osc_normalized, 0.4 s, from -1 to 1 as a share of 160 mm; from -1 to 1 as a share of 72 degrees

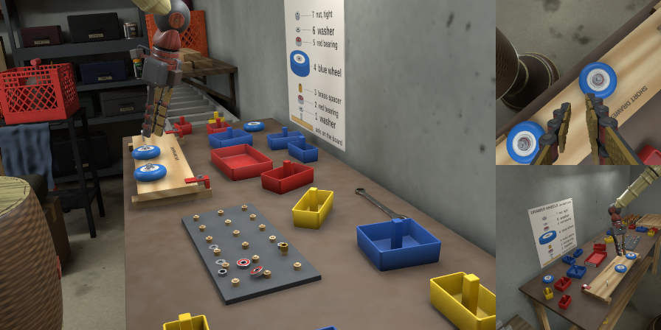R 467 179 132, -26 22 -94, 72 69 -3, 21. Base. Camera 274 -958 387, 34 88 -31, 92 -39 -7

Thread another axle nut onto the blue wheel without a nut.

[0.113, -0.562, 0.007, -0.059, -0.009, -0.110, 0.68, 0.000, 0.000, 0.000]
